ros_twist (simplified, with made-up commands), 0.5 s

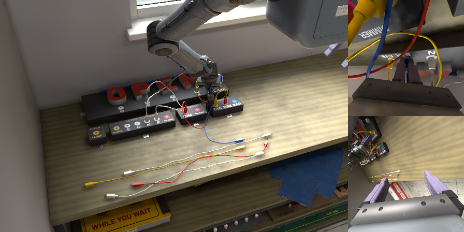R 210 -320 240, 13 51 -85, -18 -83 -53, 94. L 501 79 22, 56 -32 -76, 50 87 0, 11. Base. Camera -693 687 897, 74 -27 -62, -34 -94 0

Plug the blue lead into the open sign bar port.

right_twist: {linear: {x: 0.000, y: 0.000, z: 0.000}, angular: {x: 0.00, y: 0.00, z: 0.00}}
right_gripper: {position: 0.094}
left_twist: {linear: {x: 0.000, y: 0.000, z: 0.000}, angular: {x: -0.01, y: 0.00, z: -0.01}}
left_gripper: {position: 0.026}
cmd_vel: {linear: {x: 0.000, y: 0.000}, angular: {z: 0.000}}
